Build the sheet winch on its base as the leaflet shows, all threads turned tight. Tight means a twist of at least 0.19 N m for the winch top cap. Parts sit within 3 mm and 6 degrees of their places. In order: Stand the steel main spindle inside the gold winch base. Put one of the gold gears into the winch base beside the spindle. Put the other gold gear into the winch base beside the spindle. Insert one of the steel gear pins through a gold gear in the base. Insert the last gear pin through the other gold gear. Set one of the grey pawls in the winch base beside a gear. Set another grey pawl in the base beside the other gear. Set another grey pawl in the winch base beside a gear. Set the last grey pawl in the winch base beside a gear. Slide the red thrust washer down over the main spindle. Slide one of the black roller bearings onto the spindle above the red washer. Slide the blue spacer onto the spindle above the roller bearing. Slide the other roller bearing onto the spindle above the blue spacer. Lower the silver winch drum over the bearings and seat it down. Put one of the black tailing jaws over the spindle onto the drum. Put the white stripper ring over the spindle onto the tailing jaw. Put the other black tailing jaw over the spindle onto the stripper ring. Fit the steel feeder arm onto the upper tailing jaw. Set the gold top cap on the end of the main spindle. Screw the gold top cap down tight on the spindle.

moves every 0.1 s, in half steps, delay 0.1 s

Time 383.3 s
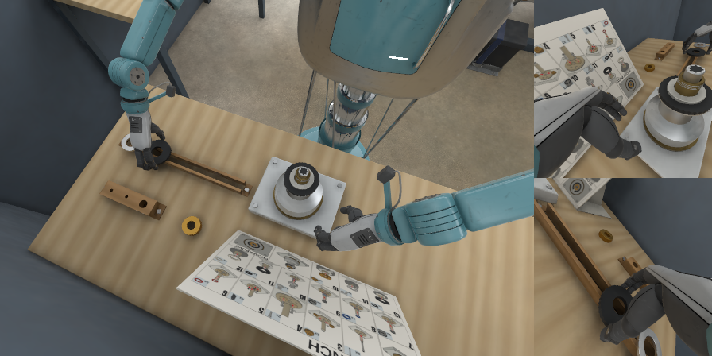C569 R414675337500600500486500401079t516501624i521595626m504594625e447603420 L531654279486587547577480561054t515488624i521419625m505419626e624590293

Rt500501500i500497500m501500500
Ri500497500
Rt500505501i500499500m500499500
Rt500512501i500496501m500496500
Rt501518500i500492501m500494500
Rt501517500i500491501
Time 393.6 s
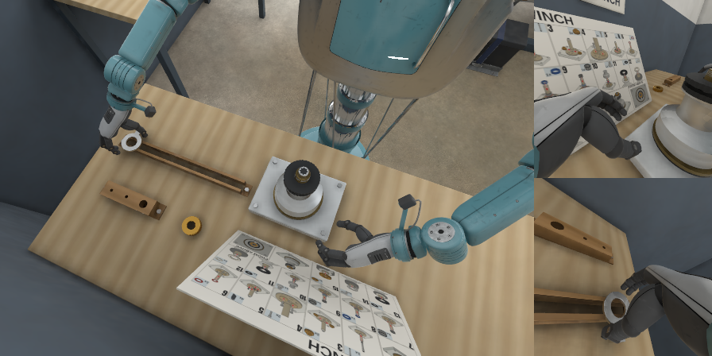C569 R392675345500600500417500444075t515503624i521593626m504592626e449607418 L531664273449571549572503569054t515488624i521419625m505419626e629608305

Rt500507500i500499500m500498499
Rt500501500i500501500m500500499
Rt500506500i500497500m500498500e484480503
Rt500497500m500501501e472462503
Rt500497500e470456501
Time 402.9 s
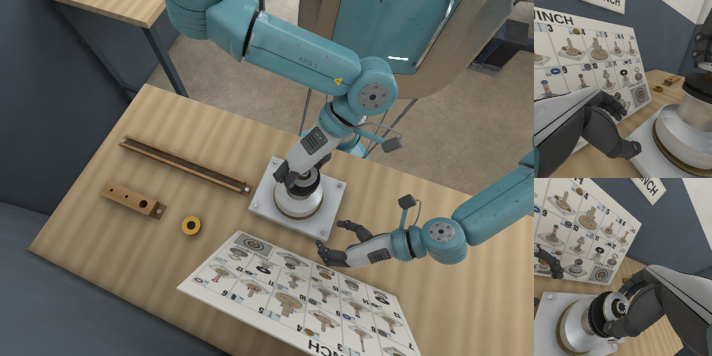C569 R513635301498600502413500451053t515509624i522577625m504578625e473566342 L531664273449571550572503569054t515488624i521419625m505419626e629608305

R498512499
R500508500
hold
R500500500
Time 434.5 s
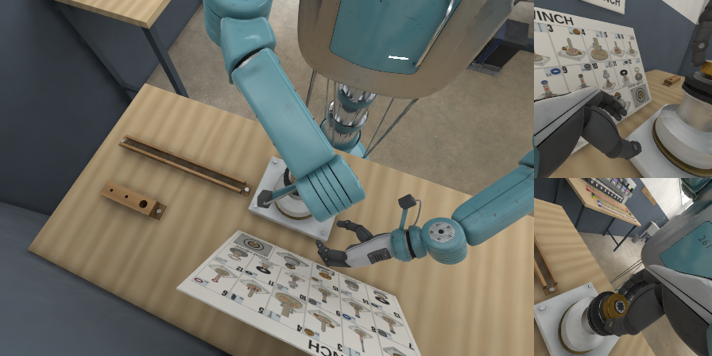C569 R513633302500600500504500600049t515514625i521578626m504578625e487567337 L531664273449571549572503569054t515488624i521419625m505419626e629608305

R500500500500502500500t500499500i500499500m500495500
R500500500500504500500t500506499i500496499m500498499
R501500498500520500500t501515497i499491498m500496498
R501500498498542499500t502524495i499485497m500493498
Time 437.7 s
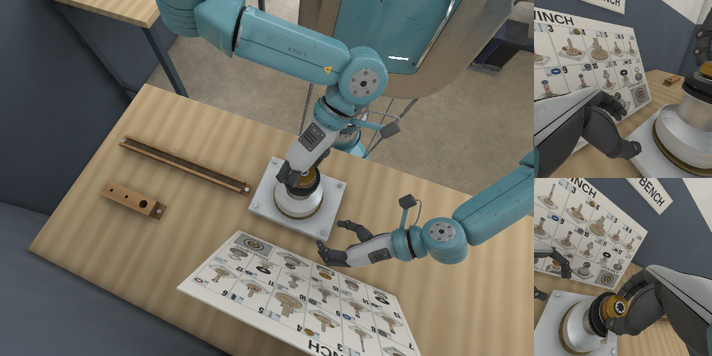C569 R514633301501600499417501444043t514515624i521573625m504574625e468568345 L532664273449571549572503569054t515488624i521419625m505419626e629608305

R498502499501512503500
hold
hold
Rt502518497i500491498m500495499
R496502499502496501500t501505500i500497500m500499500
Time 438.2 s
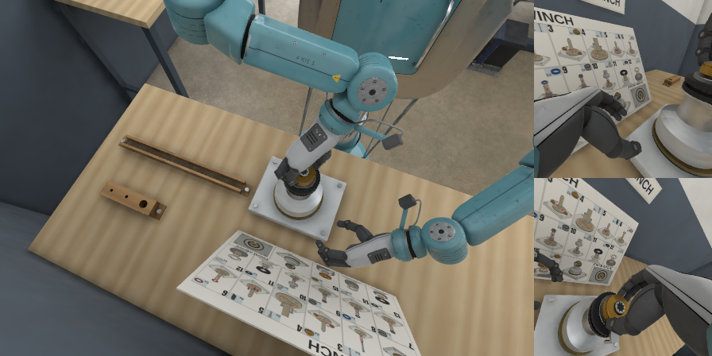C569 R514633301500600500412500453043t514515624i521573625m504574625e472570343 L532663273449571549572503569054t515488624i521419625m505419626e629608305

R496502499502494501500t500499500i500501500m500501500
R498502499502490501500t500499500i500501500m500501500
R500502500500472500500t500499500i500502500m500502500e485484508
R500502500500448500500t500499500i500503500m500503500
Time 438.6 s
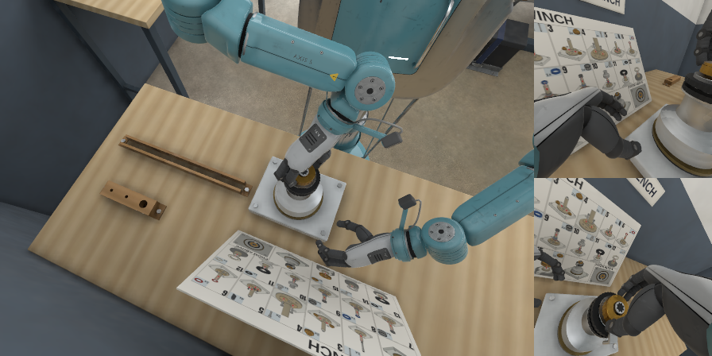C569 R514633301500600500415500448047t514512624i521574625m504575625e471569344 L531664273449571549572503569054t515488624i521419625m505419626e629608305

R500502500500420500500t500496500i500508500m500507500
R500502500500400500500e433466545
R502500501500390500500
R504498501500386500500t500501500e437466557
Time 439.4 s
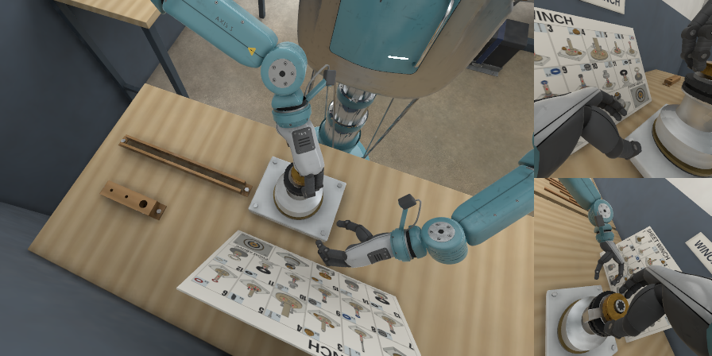C569 R514634301499600500536501407057t515510625i521582625m504582625e450556360 L531664273449571549572503569054t515488624i521419625m505419626e629608305

R502498501501454498500
R502500501501458498500
R500500500500460500500
R499498497499460502500e511486491
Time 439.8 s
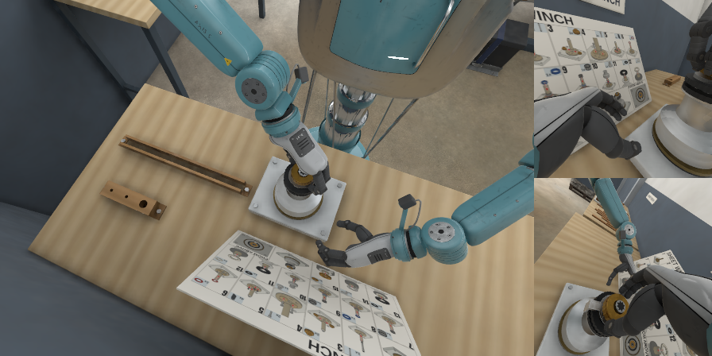C569 R514634301500600501565500424056t515511625i521582625m504582625e452548360 L531664273449571549572503569054t515488624i521419625m505419626e629608305

R499500497500458500500
R499502502501458498500e474570515
R499502502500458500500
R499500502500458500500e489568509
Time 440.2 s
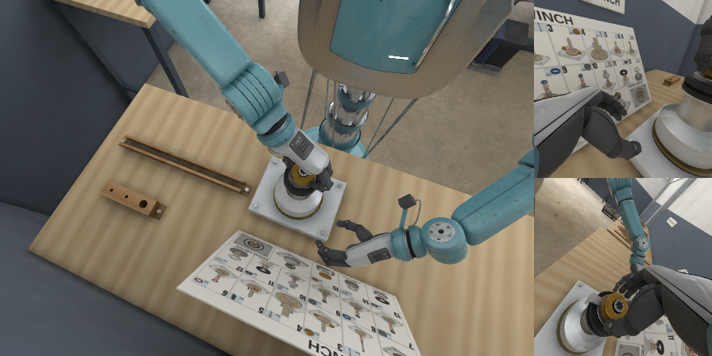C569 R514634301500600500584500446056t516511625i521582625m504582625e451552360 L531664273449571550572503569054t515488624i521419625m505419626e629608305

R502498501500448500500e500572500
R499502504500422500500
R499502504500398500500
R500500500500388500500
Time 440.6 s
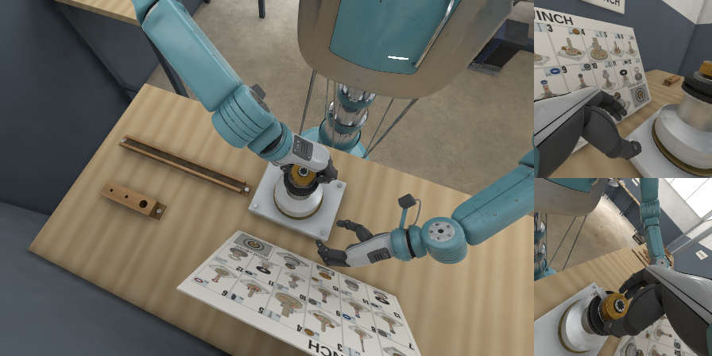C569 R514634302499600501598501481056t516511625i521582625m504582625e451566359 L531664273449571549572503569054t515488624i521419625m505419626e629608305

R500500500500386500500e584512430
R499500502500386500500
R497500501499388502500
R497502501499388502500e595486447
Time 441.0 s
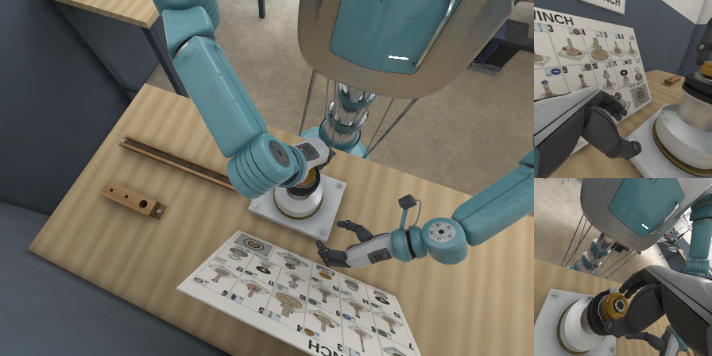C569 R514633302501600500575499566056t516511625i521582625m504582625e467571346 L532664273449571549572503569054t515488624i521419625m505419626e629608305

R496500499499394504500
R497498497499412504500
R496498499499438504500
R496500499499470502500
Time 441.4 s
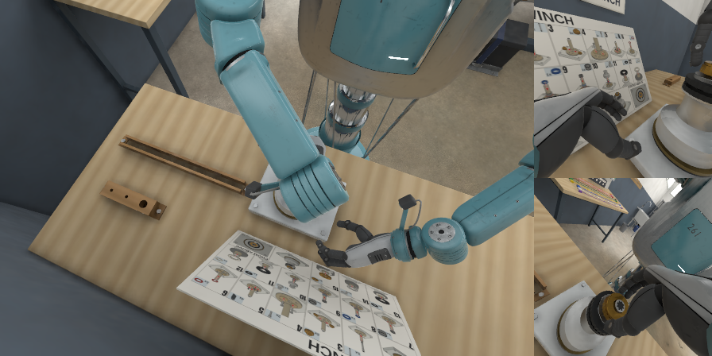C569 R514633302501600501522499598056t516511625i521582625m504582625e484569338 L532664273449571550572503569054t515488624i521419625m505419626e629608305

hold
hold
R500500500499500502500
Rt499504500i500496500m500495500
Ri500495500
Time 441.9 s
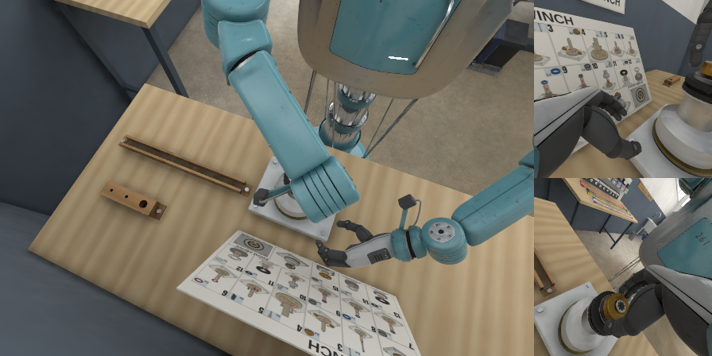C569 R513633302500600501508499600056t516511625i521582625m504582625e486569337 L531664273449571549572503569054t515488624i521419625m505419626e629608305

R500500500500502500500t500505500i500495500m500495500
Rt500504500i500495500m500495500
R500500500500504500500t500499500i500495500m500495500
R500500500500504500500t500503500i500498500m500499500
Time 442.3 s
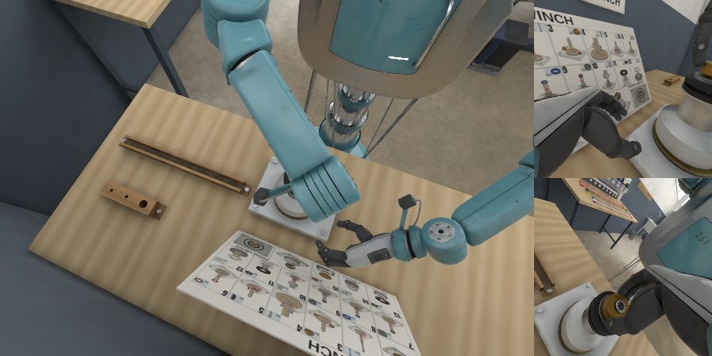C569 R513633302500600500509500600048t515515625i521577626m504577626e486569337 L531664273449571549572503569054t515488624i521419625m505419626e629608305

R500500500498514499500t501513498i499493499m500497499
R501502498498538499500t502522496i499488498m500494498e477498507
R501502498500566500500t502524495i499485497m500492498
R502502501500592500500t502525494i499483496m500490497
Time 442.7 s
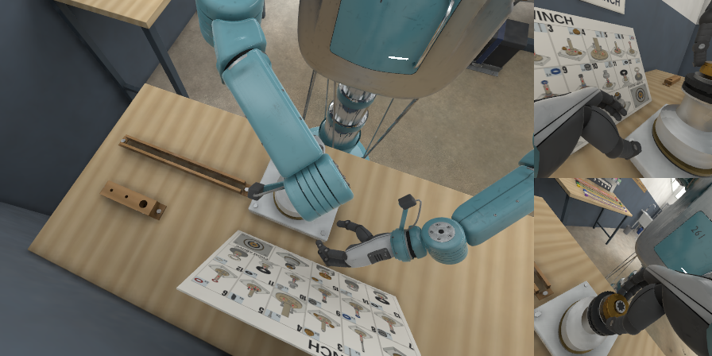C569 R513633302500600500522500598045t515517624i521576626m504576625e484568338 L532664273449571549572503569054t515488624i521419625m505419626e629608305

R503502499500612500500e410504544 L500500500
R503502499500620500500t502524495
R503502497498622499500e401492566
R501502496498622499500
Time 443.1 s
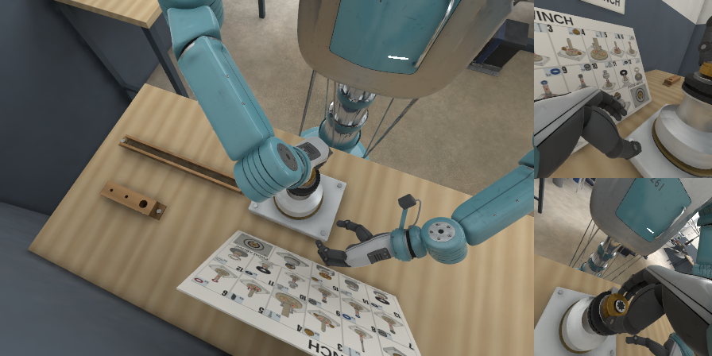C569 R514633302499600500576501565043t515518624i521576625m504575625e467569346 L531663273449571549572503569054t515488624i521419625m505419626e629608305

R501502496499616497500e426474564
R499502496499600497500
R500502494498588499500e469450532
R500502494498576499500t500525494m500492498e490430511
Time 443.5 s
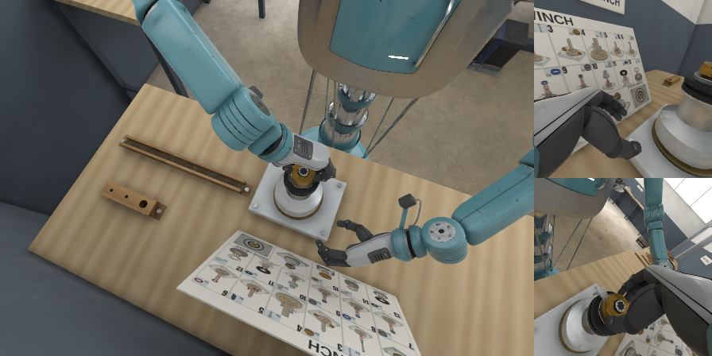C569 R514633302499600501598501479043t516517624i521575625m504575625e451564359 L531663273449571549572503569054t515488624i521419625m505419626e629608305

R499502496498560499500
R499502496498546499500
R499502496500542500500t499525494e526436483
R499502496500540500500
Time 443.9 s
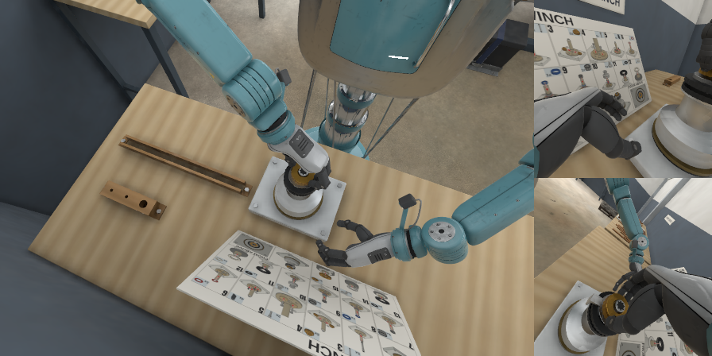C569 R514633302500600500578500438043t517517624i521575625m504574625e451550360 L532663273449571549572503569054t515488624i521419625m505419626e629608305

R499502496499538502500
R499504497499550502500
R497504495499572502500e483562507
R496502494499592502500
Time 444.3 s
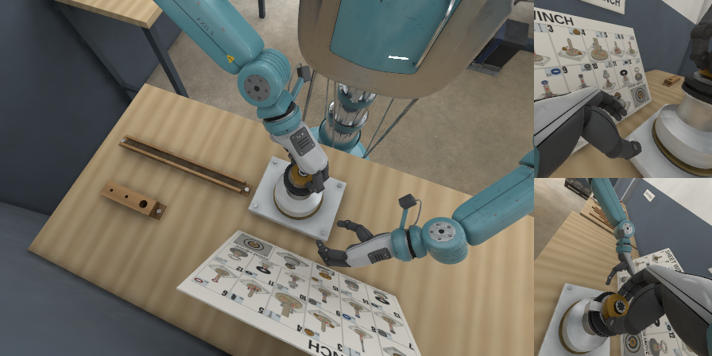C569 R515633302500600501555501417043t514516624i521574625m503574625e451549360 L532663273449571549572503569054t515488624i521419625m505419626e629608305

R496502492499606502500
R494502494497616501500e545544452
R494502494497620501500e567534438
R493502496499620504500e577536437
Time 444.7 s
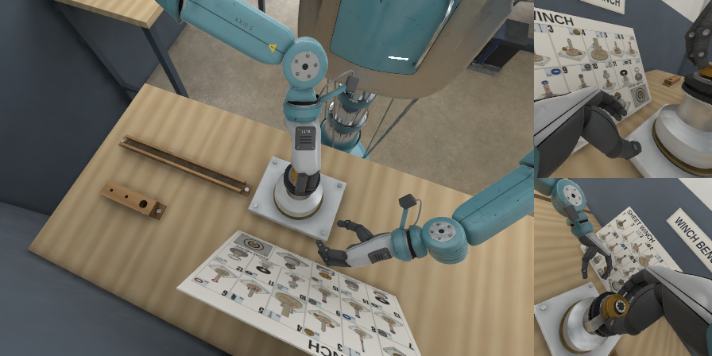C569 R514633301501600501486501401043t514516624i521574625m504574625e455560355 L532663273449571549572503569054t515488624i521419625m505419626e629608305

R495502496501602504500e569532449
R494502498501580503500
R494502498499546502500
R496502499499518502500
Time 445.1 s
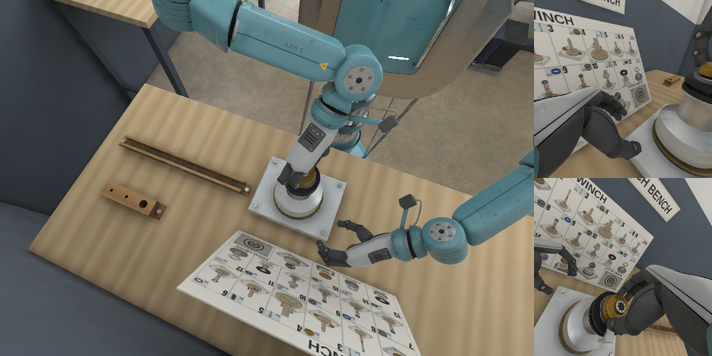C569 R514633301501600500423501436043t513516624i521573625m503574625e468566345 L532664273449570550572503569054t515488624i521419625m505419626e629608305

hold
hold
R496502499501498503500t501514498i500493499m501496499
R496502499501496503500t500501500i500499500m500499500
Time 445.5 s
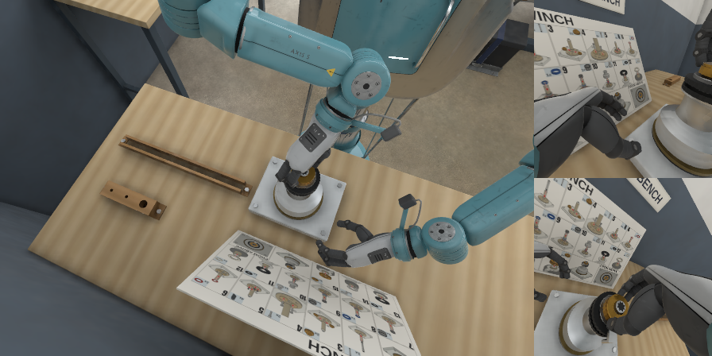C569 R514633301501600500418500442043t513516624i521573625m503574625e470567344 L532663273449571549572503569054t515488624i521419625m505419626e629608305

Rt500499500i500501500m500501500
R496502499500490500500t500499500i500502500m500502500
R498500499500470500500t500499500i500502500m500503500
R498500499500448500500t499499500i500503500m500503500
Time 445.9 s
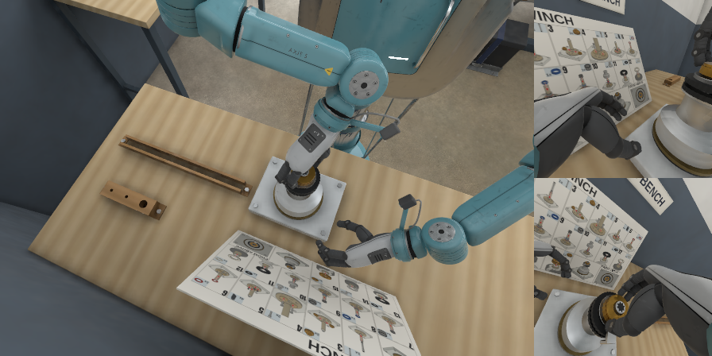C569 R514634301500600500422500437048t514512624i521575625m504575625e469567345 L532663273449571549572503569054t515488624i521419625m505419626e629608305

R500500500500420500500t500497500i500506500m500506500e448472536
R502500501500398500500
R502500501500388500500i500504500e433466558
R501500503500386500500t501501500
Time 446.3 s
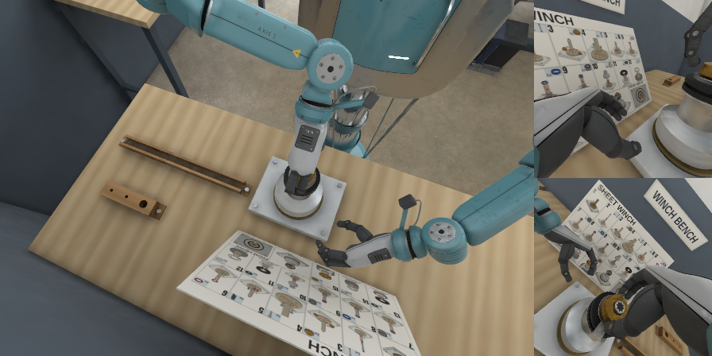C569 R514634301500600501472501404056t514510624i521581625m504581625e459562352 L532663273449571549572503569054t515488624i521419625m505419626e629608305

R502500501500388500500e458454545
R503500503501392498500t501502500
R502498501499416497500m500501500
R501496498499444497500
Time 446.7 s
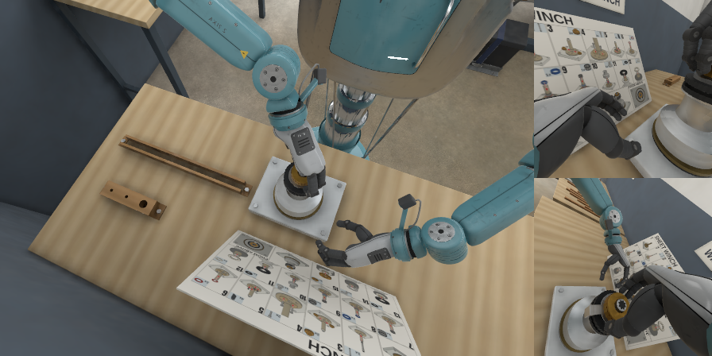C569 R514634302499600501540502409056t515510624i521582625m504582625e450553360 L531664273449571550572503569054t515488624i521419625m505419626e629608305

R500498500500458500500
R501498498500462500500e526454483
R499498496498464499500
R499500497500462500500e480546508
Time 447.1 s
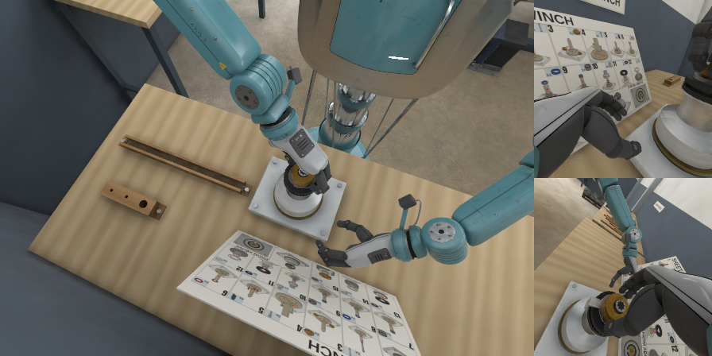C569 R514634301500600500572500431056t515511624i521582625m504582625e454543358 L532663273449571549572503569054t515488624i521419625m505419626e629608305

R499502502502448501500e463594522
R499500504500436500500e477612513
R499500504500428500500e497596501
R499500502500414500500
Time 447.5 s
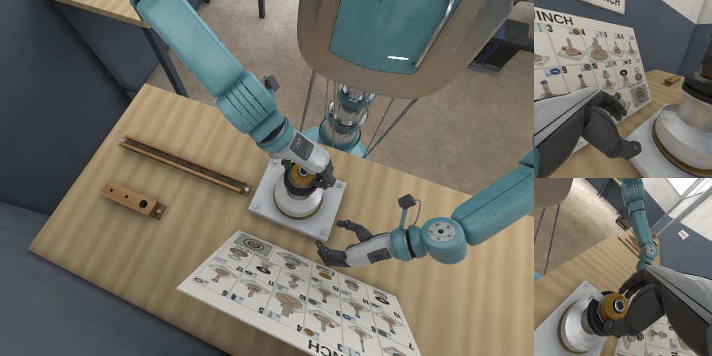C569 R514634301500600500593501463056t515511624i521582625m504582625e450559360 L531664273449571549572503569054t515488624i521419625m505419626e629608305

R499500502500398500500
R499500502500390500500e568524438
R499500502500388500500
R500500500500386500500e593500435
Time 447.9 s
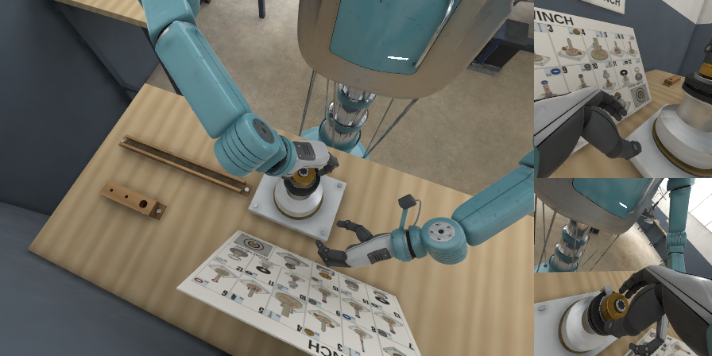C569 R514634302500600500594500534056t515511624i521582625m504582625e459570352 L531664273449571549572503569054t515488624i521419625m505419626e629608305

R499502502499386502500
R497500501499386502500e596484449
R496500499499388504500
R495498496499402504500
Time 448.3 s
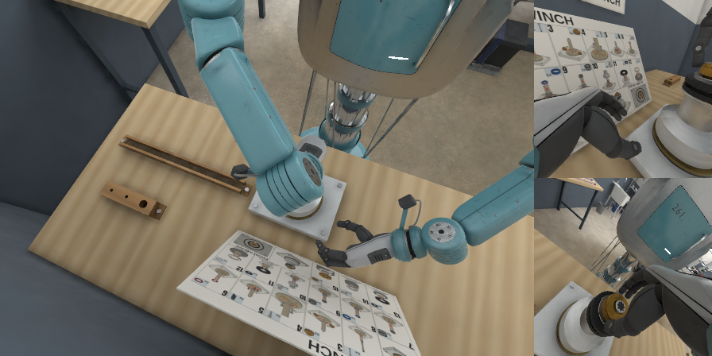C569 R514634302502600501548499588056t515511624i521582625m504582625e478570340 L532663273449571549572503569054t515488624i521419625m505419626e629608305

R496500499499424504500
R496500499499454504500
hold
hold
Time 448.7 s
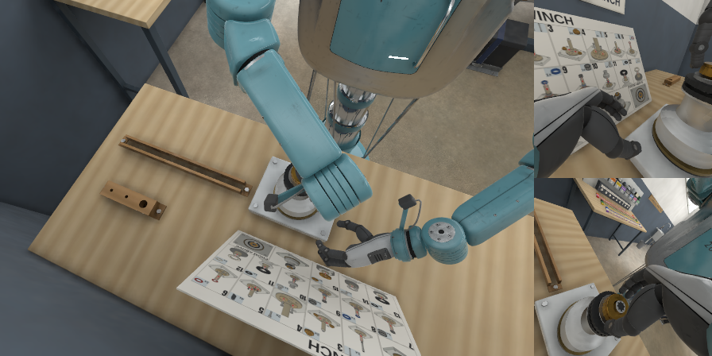C569 R513634302500600501495499600056t515511624i521582625m504582625e488568337 L532664273449571550572503569054t515488624i521419625m505419626e629608305

hold
hold
Rt500504500i500495500m501496500e497510501
R498500499500502500500t500505500
Rt500505500i500495500m500496500
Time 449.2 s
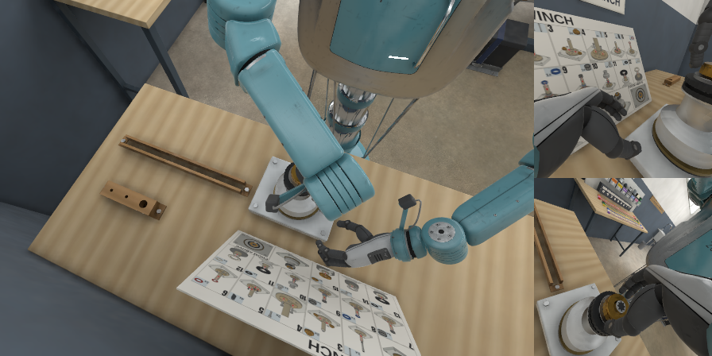C569 R513634302499600500493500600056t515511624i521582625m504582625e488569337 L531663273449571550572503569054t515488624i521419625m505419626e629608305

R500500500500502500500t500504500i500495500m500496500
R502500501500504500500t500499500m500496500
R502500501500508500500i500501500m500496500
R500500500500528500500t500504499i500498500m500500501
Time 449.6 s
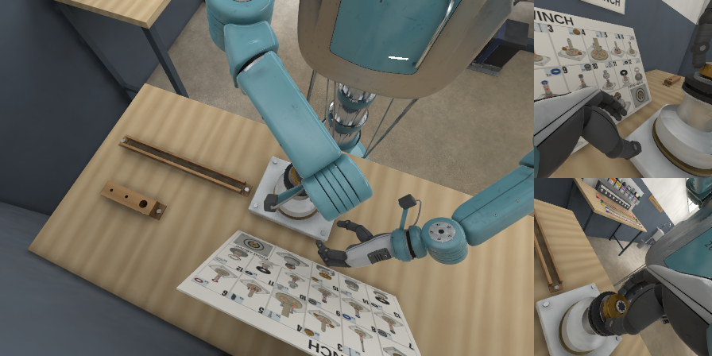C569 R513634302499600500495500600047t515515625i521576625m504577625e488569337 L532663273449571549572503569054t515488624i521419625m505419626e629608305

R500500500498552499500t501515498i499493499m500498500
R500502500498580499500t501523496i499486497m500494498
R502502501500602500500t502523495i499485497m500492497
R503502499501612498500t502523495i499483496m500490497
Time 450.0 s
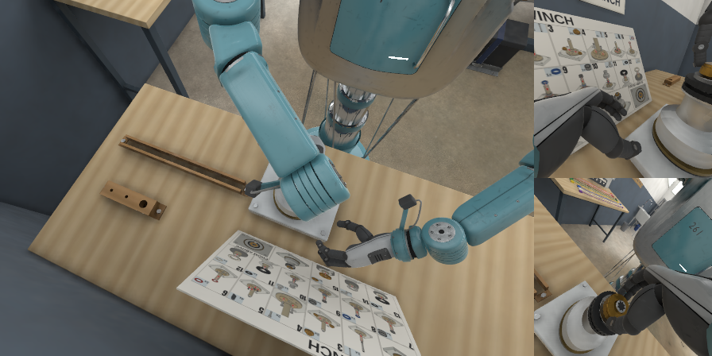C569 R513633302499600500530501595044t515517624i521575625m504577625e482571339 L532663273449571549572503569054t515488624i521419625m505419626e629608305

R503502499501614498500i499484497
R503502497500614500500e407508565
R503502497498614499500
R501502496498614499500
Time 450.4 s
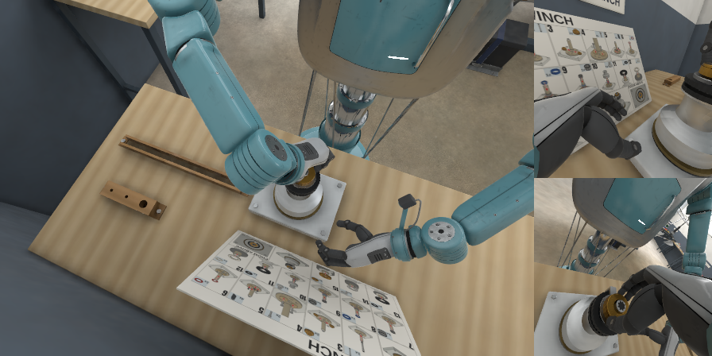C569 R514634302499600501590500543043t516518624i522575625m504575625e463574350 L531663273449571549572503569054t515488624i521419625m505419626e629608305

R501502496498610499500e435484563
R500502494498598499500
R500502494498584499500
R499502496500576500500
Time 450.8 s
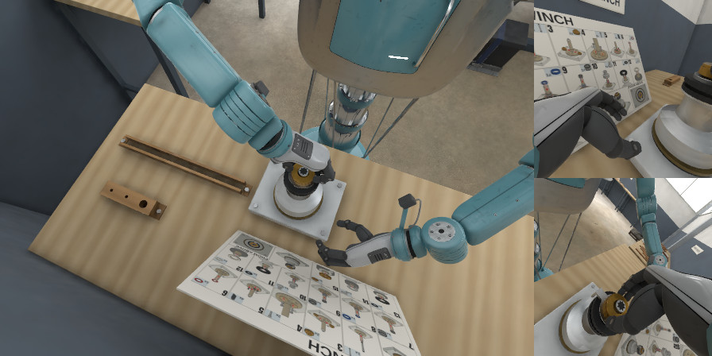C569 R514634302500600501594501467042t516517624i522574625m504575625e449571363 L532663273449571549572503569054t515488624i521419625m505419626e629608305

R499502496499574502500
R499504496499576502500t499524495m501493499
R497504495499578502500
R497504495499586502500
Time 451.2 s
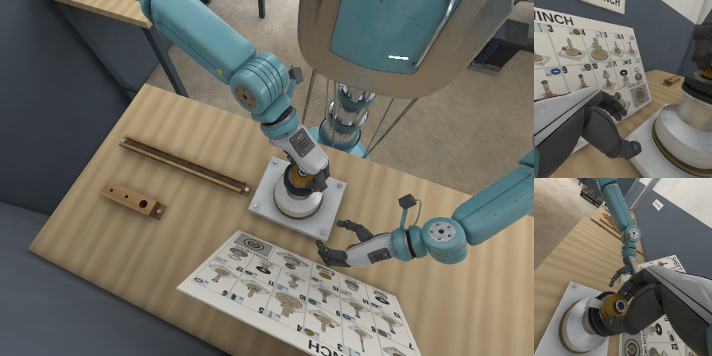C569 R514634302500600501563501423042t516517624i522574625m504574625e446568366 L532663273449571549572503569054t515488624i521419625m505419626e629608305

R496504494497598501500
R494502494497608501500
R494502494499612502500
R493502496501614503500e570538439
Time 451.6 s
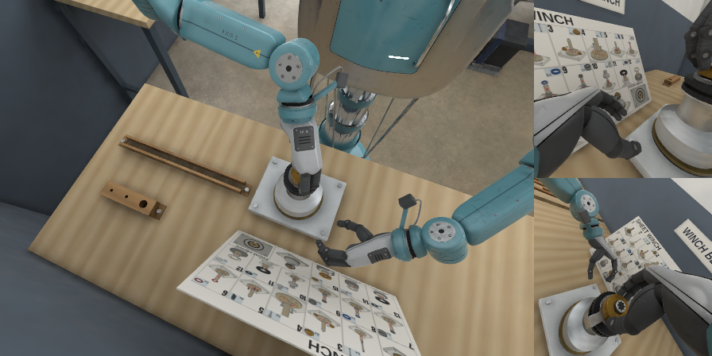C569 R514634301501600500500500400042t515516624i522573625m504574625e450576363 L532663273449571549572503569054t515488624i521419625m505419626e629608305

R493502496501614504500e581536438
R494502498501598504500e574524446
R494502500501576504500e557496455
R494502500501546503500t503526494i499487497m500494498e533484471
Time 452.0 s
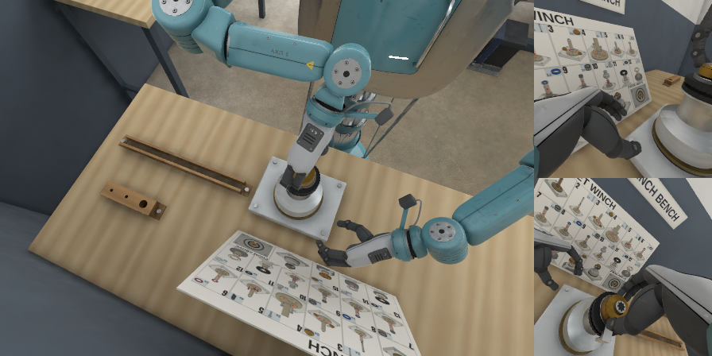C569 R514634301501600500430501428042t514516624i522573625m504574625e465584351 L532663273449571549572503569054t515488624i521419625m505419626e629608305

R496502501499520502500
hold
hold
R498500499500500500500
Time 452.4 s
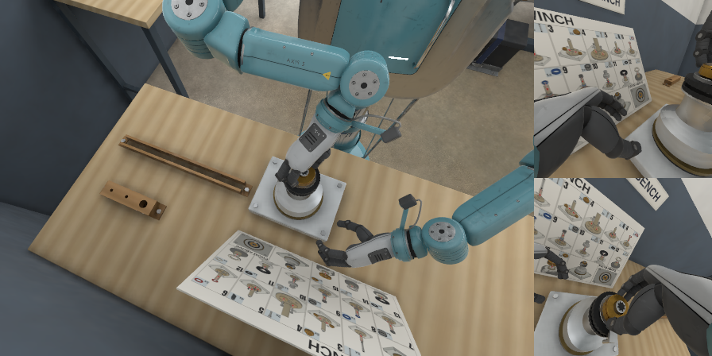C569 R514634301501600499417500444042t514516624i522573625m504574625e469582348 L532663273449571549572503569054t515488624i521419625m505419626e629608305

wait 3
R500500500500500500500
hold
Rt504525495i499486497
hold
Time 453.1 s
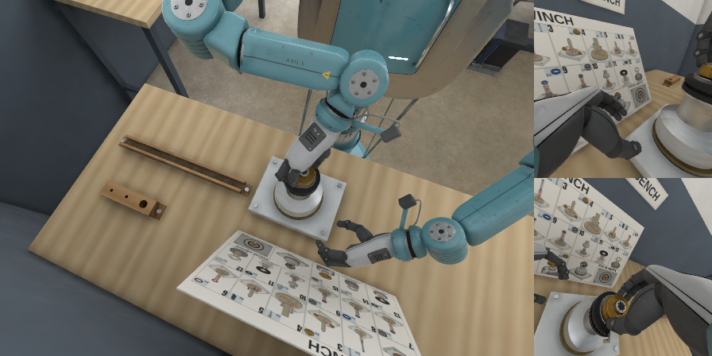C569 R514634301502600498417500445042t514516624i522573625m504574625e469582348 L531663273449571549572503569054t515488624i521419625m505419626e629608305

hold
R496502499501498503500t502514498i499492498m500496499
R496502499503494503500t500501500i500499500m500499500e499486496
R496502499t499499500i500501500m500501500e496478494
